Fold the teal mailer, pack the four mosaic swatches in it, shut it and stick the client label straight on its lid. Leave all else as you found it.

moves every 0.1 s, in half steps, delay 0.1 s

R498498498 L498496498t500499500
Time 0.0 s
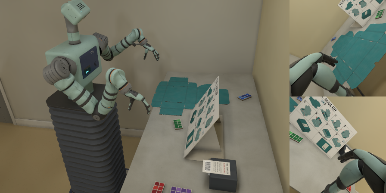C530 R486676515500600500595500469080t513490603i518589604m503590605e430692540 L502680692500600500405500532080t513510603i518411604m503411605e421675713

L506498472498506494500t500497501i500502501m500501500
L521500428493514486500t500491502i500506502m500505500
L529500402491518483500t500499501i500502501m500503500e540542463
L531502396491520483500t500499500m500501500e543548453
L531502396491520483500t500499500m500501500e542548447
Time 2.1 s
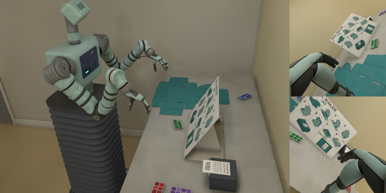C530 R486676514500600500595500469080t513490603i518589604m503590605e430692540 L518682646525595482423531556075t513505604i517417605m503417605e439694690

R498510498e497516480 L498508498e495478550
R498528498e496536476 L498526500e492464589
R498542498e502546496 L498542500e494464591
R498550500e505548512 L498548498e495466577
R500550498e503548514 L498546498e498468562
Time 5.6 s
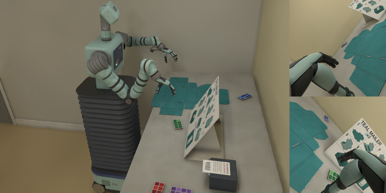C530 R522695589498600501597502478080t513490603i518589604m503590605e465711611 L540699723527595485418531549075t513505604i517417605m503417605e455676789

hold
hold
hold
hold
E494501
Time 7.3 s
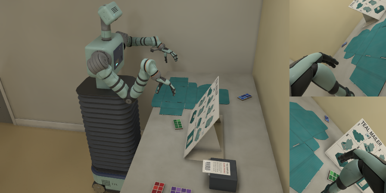C530 R522695589498600501597502478080t513490603i518589604m503590605e465711611 L541699723527595485418531549075t513505604i517417605m503417605e455676789

R577542521501472469500t500510503i500493502m500496501e447504342 L586526439493508489500
R579540521504470464500t500502501i500497501m500497500e460498415 L588524439493506489500
R578534527504472462500m500497500e471498455 L585524443493506487500
R576534528502472463500t500499499i500500499e482498473 L582526448493506487500
R571536525502474465500t500501500i499500500m500501500 L577528450493506489500
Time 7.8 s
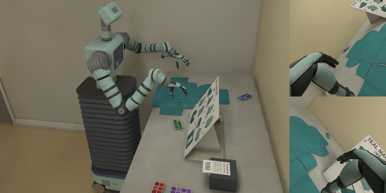C530 R545705596526597503597474501078t513495605i518584606m503586606e455713578 L564706708534591477424541551075t513505604i517417605m503417605e476689776

R566538520503476469500t500507501i500497501m500499500 L571530451493506489500
R552542513502482475500t500501500i500499500m500500499 L557534460494504491500
R537546508502488481500t500504501i500496501m500498500 L539540473496502493500
R520550506500492490500t500507501i500495500m500497500 L520546487
R507548503t500497499i500501499m500498500 L507546496
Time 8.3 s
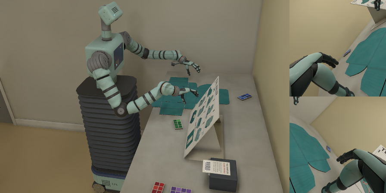C530 R562716601547588511586452518073t513498605i517582606m503585605e454712575 L582716697539587470430549552075t513505604i517417605m503417605e488696763

R500528500501500498500t500495499 L500528500
hold
R498498499
hold
hold
hold
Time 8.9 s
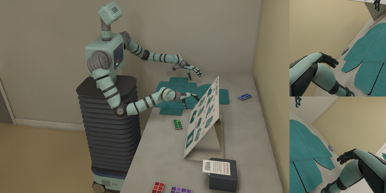C530 R563723602549587511584450519075t513495605i518583605m503583605e453713575 L583723696540587470431550552075t513505604i517417605m503417605e488698761

hold
R496494499
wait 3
R496498499 L496498499
R494500499 L494500499
R492504500 L492502500
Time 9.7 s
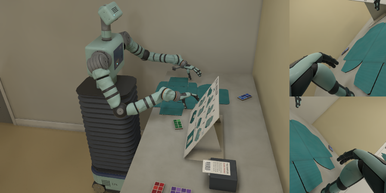C530 R563723602549587511585450519075t513495605i518583605m503583605e453713575 L583723696540587470431550552075t513505604i517417605m503417605e488698761

R494506499 L493504497
R496506499 L495506497e496508493
R498508499 L498508499e498508492
R498508499 L498508500
R498508500 L498508500
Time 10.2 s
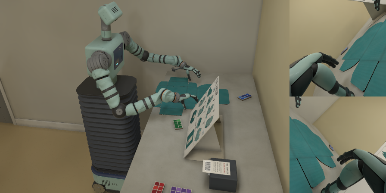C530 R562725602549587511584450519075t513495605i518583605m503583605e451714575 L582725696540587470431550552075t513505604i517417605m503417605e487699760

R498508500 L498506499
R498506499 L498506499
R498496499 L498496500
R502496500
hold
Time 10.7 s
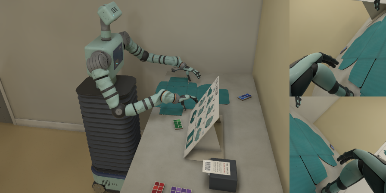C530 R562727601548587511585450519073t513497605i518583605m503583605e451714575 L582727696540587471431550552073t512503605i517417605m503417605e487699760

R498496500
hold
hold
R496500501500498498500 L496498499
R496502501 L495500497498500500500
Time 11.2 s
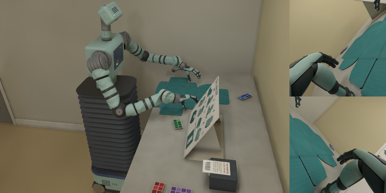C530 R562727602548587511585450519075t513495605i518583605m503583605e451714575 L582727696540587470431550552074t513504605i517417605m503417605e487699760

R494502501 L491500498
R492502502 L490500500
hold
hold
Rt502496499 Lt502503499
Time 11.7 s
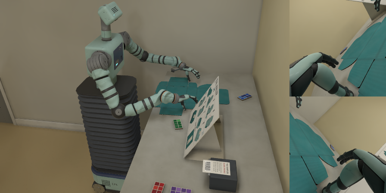C530 R561727602549586512584450520072t511498605i518583605m503583605e450714575 L581727696540587470431550552073t512502605i517417605m503417605e486700761

Lt502504499
R496502501t502495499 L496500499
R486500503t503495499 L487500495
R475500506500498500500 L473500488500502500500t502505499
R460502503499488504500t503494498 L457500481502514501500
R448504498498478509500 L446502478505526505500
R443504493496472509500 L443502474508530508500
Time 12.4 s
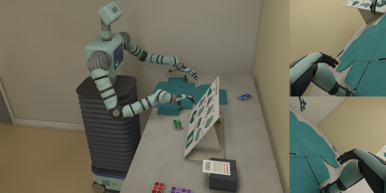C530 R555727603546588514584452526073t514497604i518583605m503583605e447714572 L574727694537587468434548558074t512504604i518417605m503417605e484700762

R443504493496470511500t500495499 L443502474508532508500t503505500
R441504493496470511500 L441502475508532508500
R439504494496472509500 L439502477508530508500e508476517
R447504494497478507500t500495499 L446502482505524505500
R457502493499486506500t500495499 L458500487503516503500t503501500
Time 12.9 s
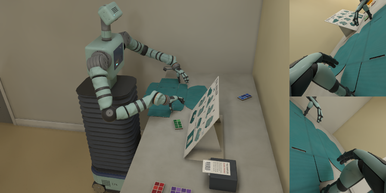C530 R539728601534592520578461549074t513496604i517583605m503583605e440705554 L558728687522592468450539577077t512507604i518417605m503417605e486690770

R476502495t500495499 L477500491t504500500
L491500496
R496502499500498500500 Lt503498500
Rt500496500
Lt502498500
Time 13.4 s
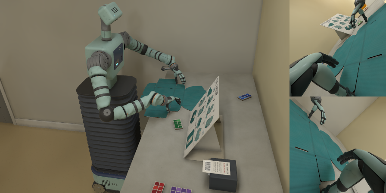C530 R535728601531593521576462553075t513495604i518583605m503583605e438702550 L554728686519593468453537580077t513507604i518417605m503417605e486689771

R500496498t500497500 L495494497t501497500i500501500
R508470498503496497500t500498499 L485468497498504499500t500496501
R516446498507492494500t500502500i500497500m500497500e522480489 L470442495496510499500t499496500i500502500m500503500
R522456497510486491500t500503501m500499500e525482492 L440454471494518499500t499494501i500503501m500502500
R525482494514482489500t500511502i500493501m500496500e524488497 L412478446491526498500t499497500i500502500m500502500
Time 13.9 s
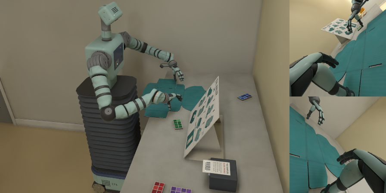C530 R538721601532591526573459555074t513494604i517581605m503582605e440700548 L549721684518592465458539582071t514502604i517419605m503418605e486686774

R529494493515480486500t500505500i500498500 L399490435489530498500t499497500i500502500
R531496491515480486500i500497500m500495500 L396494432489530498500t500492500i500505500m500503500
R531498491515480486500t500500499 L396494430490532500500t500498500i500503500m500504500
R531498493515480484500t500502499i500496500m500495500 L396494432492532500500t500494500i500504500
R531498493515480486500t500504500m500497500 L396494432491532498500t499500500i500501500
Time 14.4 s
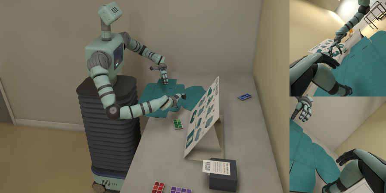C530 R547720599536582545555442560063t513500605i517576605m503576605e447700551 L521719666507588454483547587060t513496605i517424606m504422605e483690772

R529496493515480486500t500504500i500496500m500496500 L396494432489532498500t500498500i500501500m500501500e497544460
R529496493515480486500t500502500i500499500m500499500 L396494430490532500500t500490500i500506500m500504500
R529498493515482486500t500508500i500495500m500497500 L398496431492530500500t500497500i500504500m500505500
R527506494514484489500t500502500i500498500 L408502441492528500500i500504500m500505500
R522514497510486491500t500504500i500495500m500495500 L426510454492522500500t500498500i500501500m500501500
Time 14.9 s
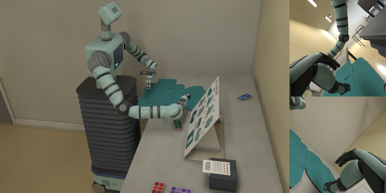C530 R555720598536568564535427559051t513507605i517570605m503572605e461701561 L493718647494584446508554584049t513489605i517429606m504427605e482702761

R512526499505492495500t500504500i500496500m500495500 L455530473496514499500t501488499i500507500m500503500
R502536501m500496500e526498531 L482544494t500498500i500504500m500505500
R498524500t500501500m500499500 L494530501
R498508500t500507499i500495499m500497499
Rt500501500i500499500m500499500
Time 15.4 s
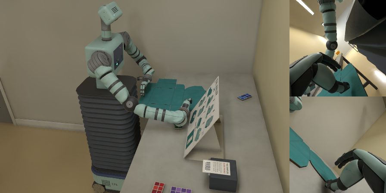C530 R558727597535564568529424557043t513511605i517566605m504567605e470699569 L485726643490583445515556581041t513487605i517434606m504432605e480707756

Rt500504500i500498500m500498500
Rt500499500i500502500m500500501
hold
L499506502t500499500i500502500
R496496501 L499520504t500495499i500505499m500502499e492506500
L499530504t500499500i500503500m500502500
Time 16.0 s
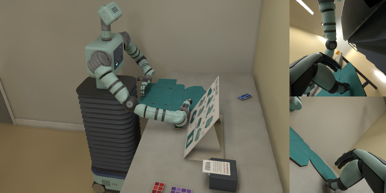C530 R558727597535565568530424558039t513513604i517566605m504565606e470699569 L486728643490583445515556581040t513487605i517435606m504433605e480707756

L499534504t500497500i500502500m500505500
L499526504t500496500i500503500
L497514505m500505500
R499496504 L497504505t500497500i500505500m500505500
R503496512 L499502504t500501500i500501500m499500500
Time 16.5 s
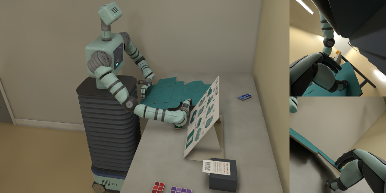C530 R558727597535565568530424558040t513513604i517566605m504565606e470699569 L486734644490583445515556581027t512480604i517440605m504439605e478708757

R507498521t500502500i500499500m500498499 Lt501496499i500504499m500501499
R513498528t500507500i500496500m500497499 L499500502t501490498i500508498m500503499
R515496531t500512498i500493499m500496499 L499500502t501489497i500508498m500505499
R513496530t501517497i500489499m500494499 Lt501487497i500509498m500505499
R506496517t500500501i500498501m500497501 Lt501491497i500507498m500505499
